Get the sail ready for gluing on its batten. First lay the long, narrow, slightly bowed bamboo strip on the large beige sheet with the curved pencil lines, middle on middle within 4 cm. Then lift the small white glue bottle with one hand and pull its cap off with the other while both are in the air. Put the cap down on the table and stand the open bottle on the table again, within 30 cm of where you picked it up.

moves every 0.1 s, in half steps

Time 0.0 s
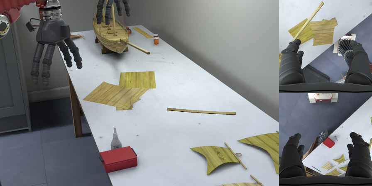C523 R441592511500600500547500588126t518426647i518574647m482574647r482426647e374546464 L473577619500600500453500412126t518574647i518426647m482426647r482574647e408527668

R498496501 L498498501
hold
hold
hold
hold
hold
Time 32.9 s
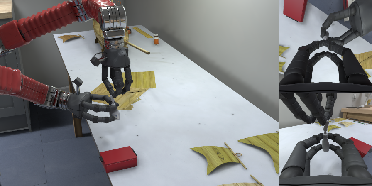C523 R474636537595513473473500404002t519490646i518509646m482515646r482484646e393584489 L478620540500600500430500572000t518502644i518495645m482496645r482506645e447565616

L496470499t500478485i500534475m500536473r500464474
L498478501t500483489i500528482m500530480r500470481
L499486502t501484491i500526484m500528482r500472483
Lt501481488i500531480m500532478r500468479
Lt501477485i500535475m500536473r500464474
Lt500474482i500539470m500540468r500461470
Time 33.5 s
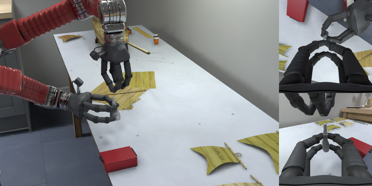C523 R474636537595513473473500404002t519490646i518509646m482515646r482484646e393584489 L478617540500600500430500572000t518502644i518494645m482497645r482505645e446563616

Lt500471479i500542465m500543464r500458465
Lt500475482i500538470m500538469r500462470
Lt500491492i500520486m500519486r500480486
Lt500511500i500495499m500493499r500506499
Lt500519502i500485502m500482502r500516502
Li500484503r500516503
Lt500509502m500488502r500511502
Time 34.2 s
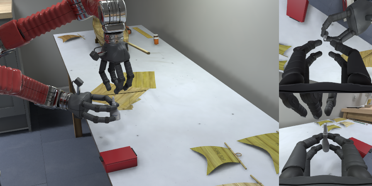C523 R474636537595513473473500404002t519490646i518509646m482515646r482484646e393584489 L478617540500600500430500572024t518520646i518481646m482481647r482519646e446563616

Li500496501r500504501
Lm500499500
Lt500499500i500501500m500501500r500499500
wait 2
Lt500499500i500501500m500501500
hold
Li500501500m500501500r500499500
L498500499t500499501
L498504499
L498512501
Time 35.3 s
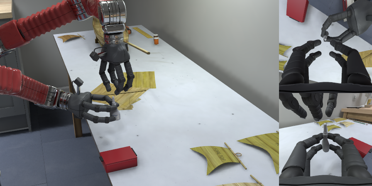C523 R474636537595513473473500404002t519490646i518509646m482515646r482484646e393584489 L478618540500600500430500572023t518519647i518480647m482481646r482519646e447564616

L498520501
L498526499
L498526499
L496522499
L498512501
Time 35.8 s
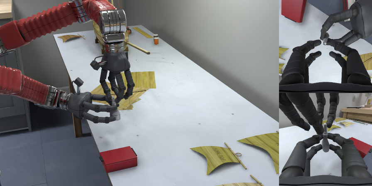C523 R474636537595513473473500404002t519490646i518509646m482515646r482484646e393584489 L478625540500600501430499572023t518519647i518481647m482481646r482519646e447566616

L498504501
hold
hold
hold
Lt500495500i500504500m500503500r500497500
Lt500494500i500505500m500505500r500495500
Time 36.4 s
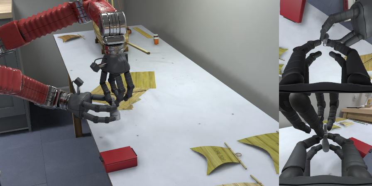C523 R474636537595513473473500404002t519490646i518509646m482515646r482484646e393584489 L478626540500600500430500572018t518516647i518482647m482482647r482518646e448566616

Lt500494500i500505500
Lt500494500i500506500m500505500r500495500
Lt500494500i500505500m500505500r500495500
Lt500494500i500506500m500505500r500495500
Lt500499499i500501499m500505500r500495500
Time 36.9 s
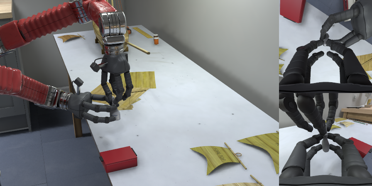C523 R474636537595513473473500404002t519490646i518509646m482515646r482484646e393584489 L478626540500600500430500572005t518509648i518488648m482489647r482511647e447566616

Li500501499m500505500r500495500
Lm500505500r500495500
Lt500498499i500503499m500501499r500499499
Lt500493498i500509497m500506497r500494497
Lt500490496i500513494m500511494r500490494
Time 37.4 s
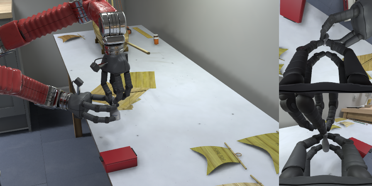C523 R474636537595513473473500404002t519490646i518509646m482515646r482484646e393584489 L478626540500600500430500572004t518508647i518489647m482494646r482506646e447566616

Lt500493497i500510496m500508496r500492496
Li500511496
Lt500493497
Lm500508497r500492497
hold
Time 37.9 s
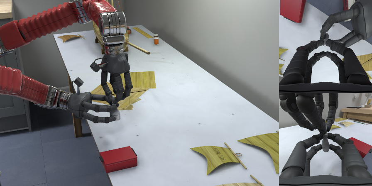C523 R474636537595513473473500404002t519490646i518509646m482515646r482484646e393584489 L478626540500600500430500572003t518508646i518489647m482494646r482506645e448566616

Lt500487494i500520491m500517492r500484492
Lt500479488i500531482m500527483r500473483
Lt500475485i500536477m500532478r500468478
Rt499521488i501471483m501470485r501531484 Lt500474484i500536476m500533477r500467477
L499496502t500478488i500531481m500528482r500471482
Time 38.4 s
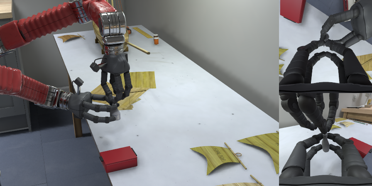C523 R475636537595513473473500404002t518490646i518509646m482515646r482484646e393584489 L478626540500600500430500572000t518506646i518491646m482496645r482505645e448566616

L499492502t500476485i500535477m500532477r500468478
L499486502t500473482i500539472m500536473r500464473
L499482502t500470479i500542467m500539468r500460468e500500500
L499480502t500469478i500544465m500541465r500458465e500500500
Rt500523487i501473484m501470485r501531484 L501484502i500540467
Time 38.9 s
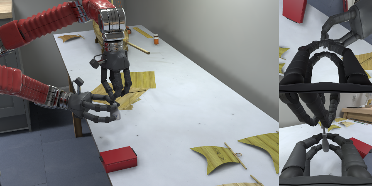C523 R475636538595513473473499404002t518489646i518507646m482515646r482485646e393584489 L478622540500600500430500572000t519501643i518494645m482496645r482505645e447566616

L501488502
Lr500459466
Lt500475483i500538470m500539469r500461469
Lt500475482i500540469m500540468r500460468
Lt500473481i500541466m500541465r500459466
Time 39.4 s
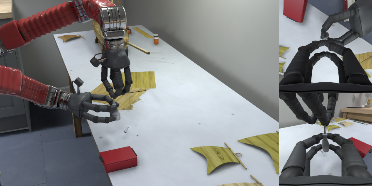C523 R474636537595513473473500404002t518490646i518508646m482515646r482484646e393584489 L478622540500600500430500572000t519502643i518493645m482496645r482505645e447565616

L498494501t500477484i500538471m500537471r500463471
L498488501t500493494i500520487m500518487r500482487
L501482504t500513502i500494499m500492500r500508500
L510478509t500521503i500483502m500481502r500519502
L520476518
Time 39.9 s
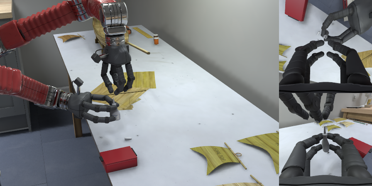C523 R474636537595513473473500404002t518490646i518508646m482515646r482484646e393584489 L480618541500600500430500572017t519518646i518485646m482485646r482515645e447564616

L528478528
L532482534i500495500
L534488534t499500500m500499500r500501500
L530492527
L520494518e502510507
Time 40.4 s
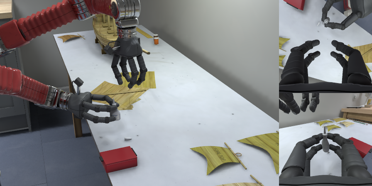C523 R474636537595513473473500404002t518490646i518508646m482515646r482484646e393584489 L488615549500600500430500572031t518523646i518477646m482477647r482523646e446564619

L509496511
Li500501500
hold
hold
Lt500502501i500497501m500497501r500502501
Lt500515504i500485504m500485504r500515504
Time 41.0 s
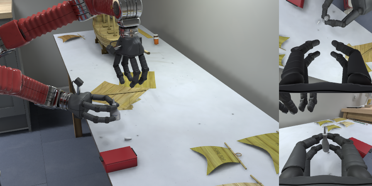C523 R474636537595513473473500404002t518490646i518508646m482515646r482484646e393584489 L489616550500600500430500572033t518525647i518475647m482475647r482524647e447565620

Lt500531504i500467504m500467504r500533504
Lt501539501i500457500m500457500r500543500
Lt501534497i500464496m500464496r500536496
Lt500522495
hold
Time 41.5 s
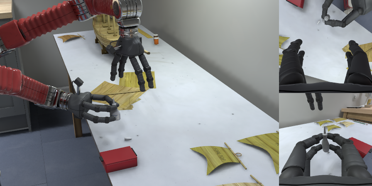C523 R474636537595513473473500404002t518490646i518508646m482515646r482484646e393584489 L489616550500600500430500572126t518573647i518428647m482428647r482572647e447565620

hold
Lt500501500
R498496499 L498496499500498500500t500493501i500502500m500502500r500498500
R500496494 L498496499500490500500t500488501i500505500m500505500r500495500
R500496484 L496496499498478499500t500488500i500508500m500508500r500492500
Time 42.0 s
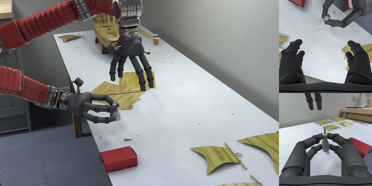C523 R475636536595513473473500404002t518490646i518508646m482515646r482484646e393584488 L489615550500600500427500568119t518565647i518431647m482430647r482570647e447565620

R500498471 L495496496498458499500t500491499i500510499m500510499r500491499
R498498460 L495496495500440500500t500494499i500510499m500510499r500490499
R500498448 L494496490500428500500t500495500i500510500m500510500r500490500e498494491
R501498444 L494496490500420500500t500496500i500510500m500510500r500489500e498494491
R502498449 L492496492500416500500t500495500i500511500m500511500r500489500e498492493
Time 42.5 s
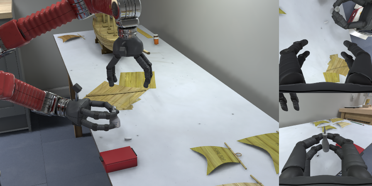C523 R475636524595513473473500404002t518490646i518508646m482515646r482484646e391582479 L488615548500600500401500512093t518555647i518447647m482446647r482553647e446563618

R501496457 L492496492500416500500t500494500i500511500m500511500r500489500e496488493
R500496469 L492500492500414500500t500493500i500511495m500511495r500489495e496490493
R500498484 L494502490500416500500t500493500i500511491m500511491r500489491e500500494
R500496494 L494502490500414500500t500492498i500511487m500511487r500489487e504508493
R498496499 L492502492500416500500t500492494i500510488m500510488r500490488e503508497
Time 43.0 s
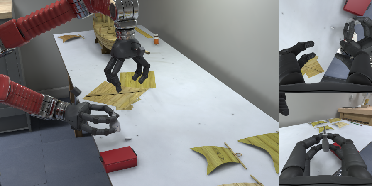C523 R476636518595513473473500404002t518490646i518508646m482515646r482484646e389581474 L487616545500600500423500436062t518544646i518466635m482465636r482535635e446561616

L492504492500414500500t500492491i500510493m500510493r500490493e505514497
L492504490500416500500t500491489i500510497m500510497r500490497e507520498
L494506490500416500500t500491489i500506499m500506499r500494499e507520496
L494506492500418500500t500490493i500505500m500506500r500495500e505514495
L494506492500424500500t500492497i500505500m500505500r500495500e505516497
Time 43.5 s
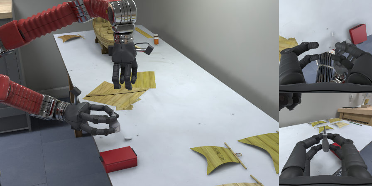C523 R475636518595513473473500404002t518490646i518508646m482515646r482484646e389581474 L485618542500600500491500400036t518529631i518477631m482477631r482524631e447565615

L494506492500436500500t500494500e505516497
L495502495501454498500t500495500e505514497
L497500497500472500500i500501500r500499500
L498498499500488500500t500494498i500507497m500507497r500493497
Lt500499500i500501500m500501500r500499500
